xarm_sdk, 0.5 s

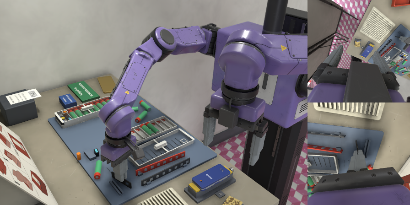R 627 -29 837, 0 0 -100, 97 24 0, 2. L 522 256 1067, 0 0 -100, 27 -96 0, 94. Base. Camera 990 600 1505, -52 -68 -51, -80 61 0
right.set_servo_cartesian([627.4, -29.5, 837.2, -179.8, 0.1, 104.1])
right.set_gripper_position(15)
left.set_servo_cartesian([522.2, 255.7, 1067.3, 180.0, 0.2, 15.8])
left.set_gripper_position(850)
base.move(0.0, 0.0, 0.0)

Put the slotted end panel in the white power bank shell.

right.set_servo_cartesian([615.3, -52.3, 865.0, -179.8, 0.1, 102.2])
right.set_gripper_position(0)
left.set_servo_cartesian([522.2, 255.6, 1067.3, 180.0, 0.2, 15.8])
